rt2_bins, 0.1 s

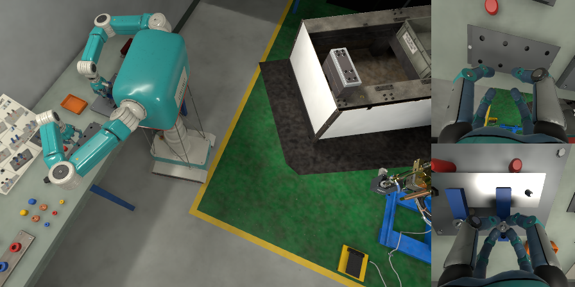R 343 17 84, -1 0 -100, 84 54 -1, 17, tips 0 -15 122, 15 0 122, 0 15 122, -15 0 122. L 358 344 138, 1 -1 -100, 71 -71 1, 40, tips 0 26 123, 27 0 123, 0 -27 123, -27 0 123. Base. Camera -459 717 1298, 9 -39 -92, -98 -20 -1

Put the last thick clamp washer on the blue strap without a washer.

0 128 129 126 128 128 128 251 128 128 128 128 128 128 128 128 128 128 128 128 128 128 128 128 128 128 174 128 128 128 128 128 128 128 128 128 128 128 128 128 128 128
